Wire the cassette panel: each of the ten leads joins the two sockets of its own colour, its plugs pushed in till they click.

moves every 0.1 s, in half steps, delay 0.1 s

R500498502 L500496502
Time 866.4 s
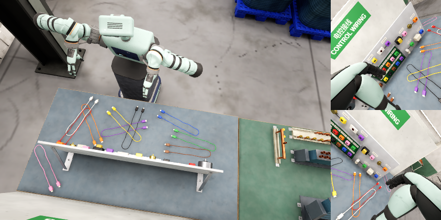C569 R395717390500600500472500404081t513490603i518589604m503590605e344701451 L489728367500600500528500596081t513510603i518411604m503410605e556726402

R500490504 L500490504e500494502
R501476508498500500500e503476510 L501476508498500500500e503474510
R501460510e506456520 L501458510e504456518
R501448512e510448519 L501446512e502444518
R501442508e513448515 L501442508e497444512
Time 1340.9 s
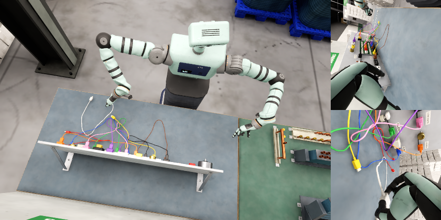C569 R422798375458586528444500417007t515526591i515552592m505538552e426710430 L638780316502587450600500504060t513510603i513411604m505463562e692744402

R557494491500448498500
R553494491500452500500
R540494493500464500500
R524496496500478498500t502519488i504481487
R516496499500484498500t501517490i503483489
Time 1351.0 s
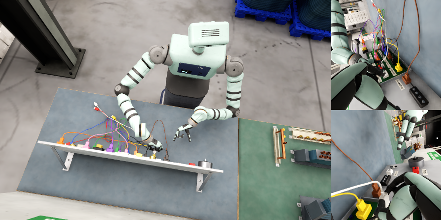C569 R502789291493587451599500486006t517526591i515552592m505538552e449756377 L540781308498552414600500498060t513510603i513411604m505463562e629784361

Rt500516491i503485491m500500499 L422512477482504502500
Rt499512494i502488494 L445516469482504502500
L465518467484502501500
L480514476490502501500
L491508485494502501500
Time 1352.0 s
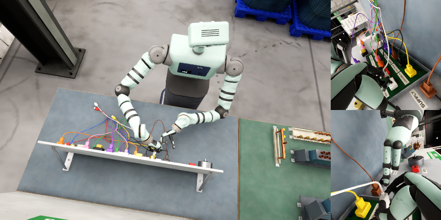C569 R502788290493587450599500486007t515526591i515552592m505538551e449756377 L518785298496534406600500495060t513510603i513411604m505463562e612782358

R502496496500500502500
R503494490502500504500
R503494488502500504500
R501494486500500504500
R499496488
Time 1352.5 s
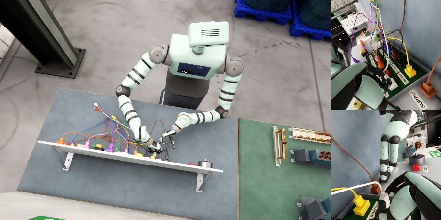C569 R502788287491587451599502486007t515526591i515552592m505538551e451754375 L518786297496534406600500495060t513510603i513411604m505463562e612782358

R501496492
R501496494
R501496494
Rt501513494i503487493m500500501
Rt501516492i503485491
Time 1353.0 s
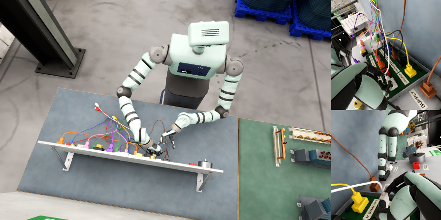C569 R502788285491587451599503486007t515526591i515552592m505538551e453754373 L518785298496534406600500495060t513510603i513411604m505463562e612782358

Rt501518491i502483490
Rt502520489i500482488
Rt503522487i502480486
Rt503524486i504478484
hold
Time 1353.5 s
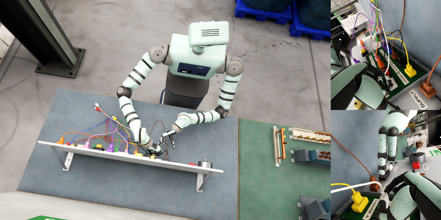C569 R502788285491587451599503486007t515526591i516551592m505538552e453754373 L518786298496534406600500495060t513510603i513411604m505463562e612782358

Rt503524485 L502498500
L499500490
L494502478
L492504475
L492504475
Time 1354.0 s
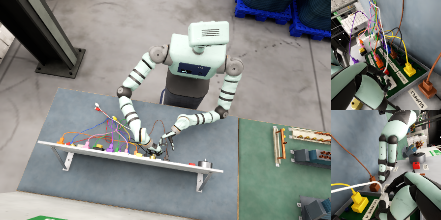C569 R502788285491587451599503486007t515526591i515551593m505538552e453754373 L517786294496534406600500495060t513510603i513411604m505463562e611781357

R500498500496502496500 L492504481
R500498500491506493500 L495502486
R500498498 L497498488i500499500
L499498488
L501498488
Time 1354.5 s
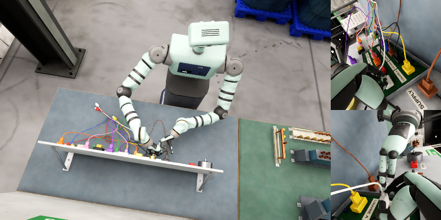C569 R502788284493585449599499484007t514526591i515551592m505538552e452756374 L516787289495534406600500495060t513510603i513412604m505463562e609779355

R500498496 L503498486i500498499
L505498484i500498499
R500496498 L504498480i499498499
R500496498 L504498478
R500496500 L504498480
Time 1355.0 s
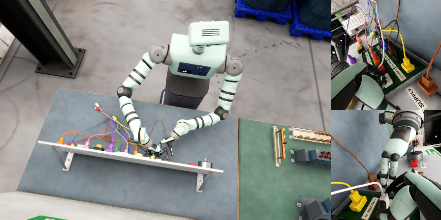C569 R502788283492585448599499483006t514526592i515551593m505538552e453756374 L516787287493534406600500493061t513510603i515410604m505463562e609777353

L504498482i497500500
hold
Li496502500
Li496504501
Li495505501
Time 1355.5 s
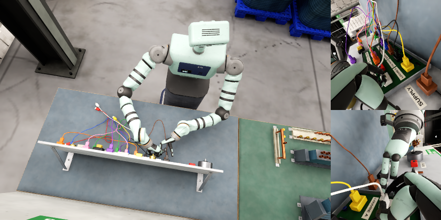C569 R502788283492585448599499483006t513526592i515551593m505538552e453756373 L517787286492534406600500492063t513510603i516407602m505463562e610776352

Li495506502
Li494507502
Li494508502
Rt504525484i505477483 Li494509502
Rt503521488i504481487m500499502 L506494503i494509502
R500496500t502512494i502489494m500499505 L512490525i494510502
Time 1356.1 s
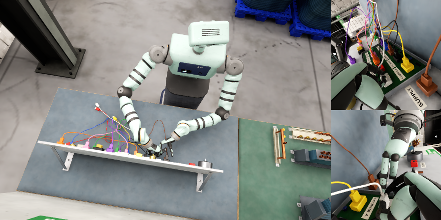C569 R502788283493585448599499483006t514526592i515551593m505538553e453755374 L517787287493534406600500492061t513510603i512410603m505463562e610776353

Rt500498499i499503498m500498507 L520484548i496508502
Rt500494499i499507498m500500506 L530476564502496500500i501499500
R501494508i499508498m500500507 L548476566506498499500i503495499
R504492518t501497500i500503500m500501506 L566480565512498499500i504495499
R507484530t500493499i499505500 L587486559520498498500
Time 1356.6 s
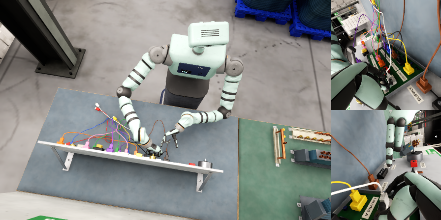C569 R501788284492585448599499483013t514521590i514558591m505537562e452755374 L525783301495538407600500495059t513510603i511413604m505463562e616782358

R508474542t500494500 L605492553526498500500
R501464554500502500500t499497500m500500499 L613494549530500499500i500499500e598492516
R494456569500506500500i500501500m500499498 L614494546530500497500
R485450582500508500500 L608496545530500497500
R476450592502510500500 L600496542528500498500
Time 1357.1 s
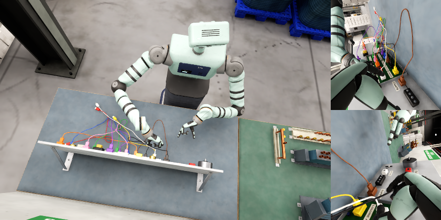C569 R501780298491585448598499480020t514517590i514562591m505537563e444753382 L553783315496560420600501495061t513510603i513411604m505463562e640783364

R470454597502512500500 L577496532522500496500
R464456597502512500500 L550498522514500497500
R449462587502512500500 L525498512508498499500
R432470572502514500500
R414478555502514500500 L502498502
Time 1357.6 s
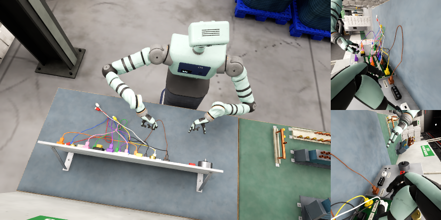C569 R489768323485585450595499469019t513517590i514562591m505536563e429744403 L568783321496570429600500495061t513510603i513411604m505463562e657777368

R401484545502512500500
R395488539502514500500
R393488537502514500500e495464581
R391486535502514500500e500486570
R391488537502514502500
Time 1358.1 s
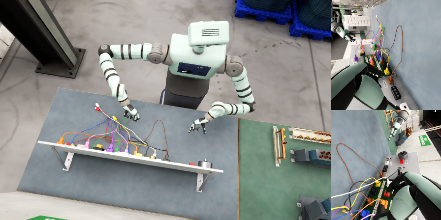C569 R461765334479586453590499457019t513517590i514562591m505536563e424732429 L568783321497571429600500495061t513510603i513411604m505463562e658777368

R391490537500514502500
R391492539500514500500
R396500547502514500500
R398510553502514502500
R402518557500514502500
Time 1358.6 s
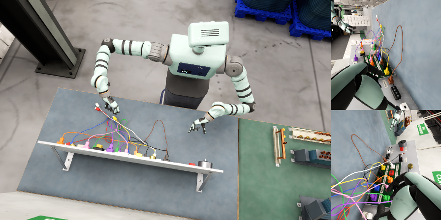C569 R429765347474586457584499446019t513517590i514562591m505536563e426738447 L568783321497571429600500496061t513510603i513411604m505463562e658777368

R405522560500516502500
R405526562502516502500
R407526562502514500500
R413524558500514500500
R420522553500514502500
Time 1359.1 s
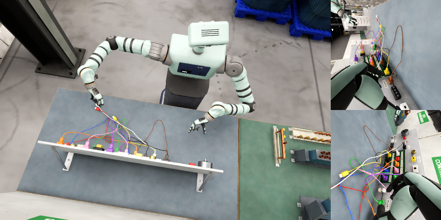C569 R403772362469586461576499436019t513517590i514562591m505536563e429743457 L568783321497571429600500496061t513510603i513411604m505463562e658777368

R439516543502510502500
R460510529502506502500
R481502516
hold
R500498502
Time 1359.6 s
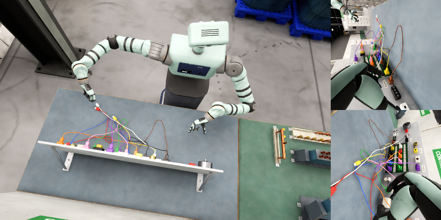C569 R393775369466587463573500432019t513517590i514562591m505536563e430743458 L568783321497571429600500496061t513510603i513411604m505463562e658777368

hold
hold
R504496500498500500500
R505498492494498501500
R508500479488496505500e500504496
R511502467483494508500e500502496
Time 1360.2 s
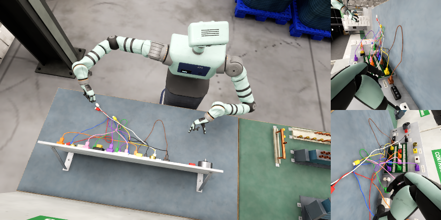C569 R394776366465584459574498433019t513517590i514562591m505536563e430744458 L568783321497571429600500496061t513510603i513411604m505463562e658777368

R516502456477492508500e499508492
R518504448471492511500e499512490
R519504440465496513500e499512490
R519504436461502513500e499516488
R517506436461508513500e501520488
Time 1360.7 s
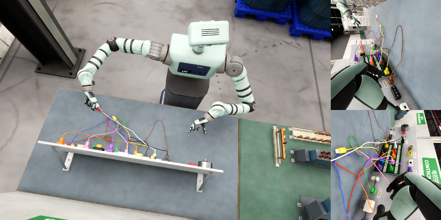C569 R397777351461568438578489438019t513517590i514562591m505536563e429745456 L568783321497571429600500496061t513510603i513411604m505463562e658776368

R511512443463516513500e501520486
R504518450469524513500e500520482
R495530462477534512500e500520482
R490542475487544509500
R485554491498550504500e498516476
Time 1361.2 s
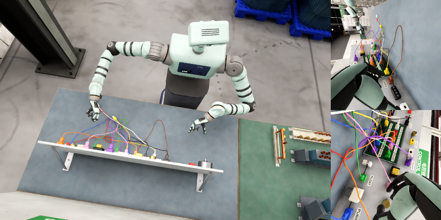C569 R397783337439544434564479426019t513517590i514562591m505536563e429750451 L568783321497571429600500496061t513510603i513411604m505463562e658776368

R484562505506554499500
R486570523516556497500
R489568537522558494500
R494560551525558492500e495502470
R499548560525560490500e496502474
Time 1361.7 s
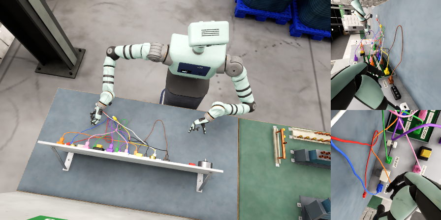C569 R392802343416551479518489402019t513517590i514562591m505536563e429754444 L568783321497571429600500496061t513510603i513411604m505463562e657777368

R503534564519560486500e500512478
R507518564510562481500e507526487
R509502559496568472500e518544498
R507490556483568465500e527556510
R501484554477560468500e530554518
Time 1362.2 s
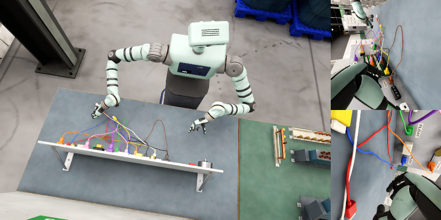C569 R393809361432567530459500409019t513517590i514562591m505536563e430759441 L568783321497571429600500496061t513510603i513411604m505463562e657777368

R496486552480550474500e528546518
R496488549482542477500e523538516
R496490543487534483500e521530512
R497492532491526489500e517522509
R500492522493516493500e510512505
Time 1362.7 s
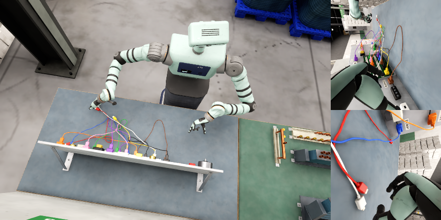C569 R393808374464585539426500432019t513517590i514562591m505536563e437770447 L568783321497571429600500496061t513510603i513411604m505463562e657777368

R501496512
R500496504500502500500
hold
hold
R499512506
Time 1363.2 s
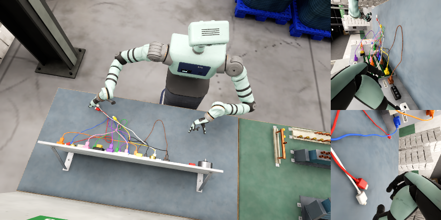C569 R393807376468587539423500436019t513517590i514562591m505536563e438771448 L568783321497571429600500496061t513510603i513411604m505463562e657776368

R495530510
R493542515
R491546515500498500500
R495540510
R501532506
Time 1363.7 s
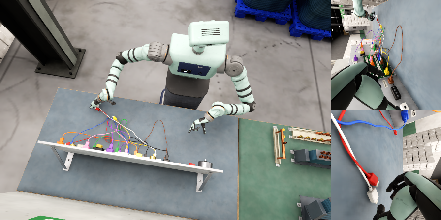C569 R390818379468586539423501436019t513517590i514562591m505536563e440773449 L568783321497571429600500496061t513510603i513411604m505463562e657776368

R506522497
R511510489
R515502485
R515498487
R509496493
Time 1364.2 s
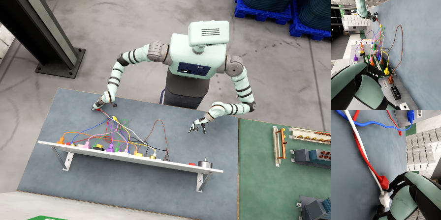C569 R393823377468586539424501436019t513517590i514562591m505536563e441775447 L568783321497571429600500496061t513510603i513411604m505463562e657776368

hold
hold
R504498500498494500500t500503500i500498500
R508500497498488500500m500500499
R508498497t501510497i501491497m500500498
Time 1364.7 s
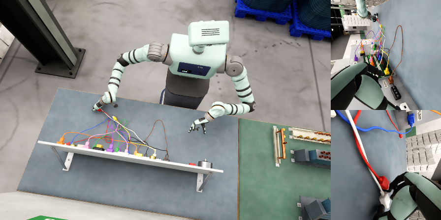C569 R393823376467587537426500433018t513518590i514561591m505536563e441776447 L568783321497571429600500496061t513510603i513411604m505463562e657776368

Rt502517494i503484493m500500497
Rt503521491i504480490m500500497
Rt502517493i503485493m500500497
Rt501514495i502487495m500500497
Rt501509496i502491496
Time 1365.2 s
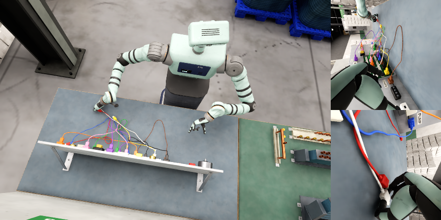C569 R394823375466587536427500432006t515527589i515554590m505536559e441775448 L568783321497571429600500496061t513510603i513411604m505463562e657776368

Rt500506497i501492497m500500497
hold
Rm500500497
Rt501508496i502491496
Rt501511494i502489494m500501498
Rt502513493i503487493
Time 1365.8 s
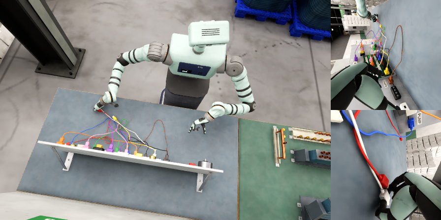C569 R394823375466587536427500432006t514527589i515554590m505536554e441775448 L568783321497571429600500496061t513510603i513411604m505463562e657776368

Rt502515492i503485491
Rt501512494i502487493m500501499
Rt501514492i501485491
Rt501508496i501492496
Rt501500500i501500500m500499501
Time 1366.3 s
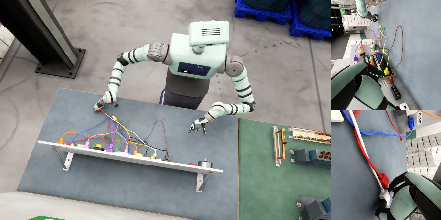C569 R394823375466587536427500432006t515527589i516554590m505538552e441775448 L568783321497571429600500496061t513510603i513411604m505463562e657776368

R504498500t501506498i500494498m500498509
R507498493t501514494i501487494m500499507
R509498491t502521489i502481489m500500502
Ri503481489m500500497
Rt503521488i503480488
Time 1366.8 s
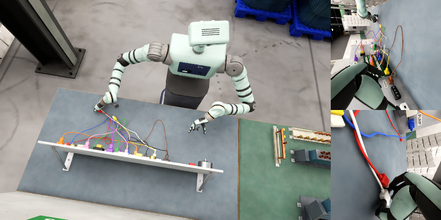C569 R395823374466587536427500432005t515528590i516554591m505537559e441776447 L568783321497571429600500496061t513510603i513411604m505463562e657776368

Rm500500497
hold
hold
R500494502m500501498
R500486502
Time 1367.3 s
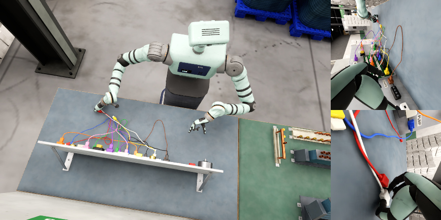C569 R395823374466587536427500432005t515528590i515554591m505537554e442776447 L568783321497571429600500496061t513510603i513411604m505463562e657776368

R500472500500498502500t502519488i503481488
R500458500500496502500t502515492i503484491m500501499
R500450496500492500500t501510495i501488494m500501498e482476504
R497444494500488500500t501509495i502490495m500500499
R493440491500484500500
